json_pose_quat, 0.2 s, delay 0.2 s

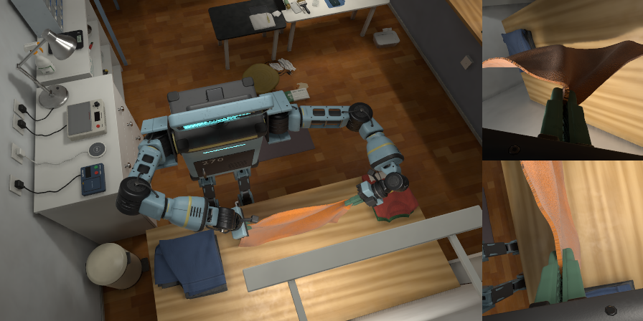R 389 28 1132, 0 42 -91, 100 1 0, 3. L 393 455 1127, 0 -71 -70, 44 63 -64, 3. Base. Camera 704 -69 2414, -43 10 -90, 23 97 -1
{"right": {"position": [0.389, 0.028, 1.132], "rotation": [0.154, -0.688, -0.693, -0.153], "gripper": 0.003}, "left": {"position": [0.393, 0.455, 1.127], "rotation": [0.087, 0.206, 0.899, -0.376], "gripper": 0.003}, "base": [0.000, 0.000, 0.000]}

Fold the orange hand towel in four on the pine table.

{"right": {"position": [0.387, 0.028, 1.131], "rotation": [0.151, -0.688, -0.693, -0.150], "gripper": 0.000}, "left": {"position": [0.392, 0.457, 1.127], "rotation": [0.064, 0.161, 0.911, -0.375], "gripper": 0.000}}
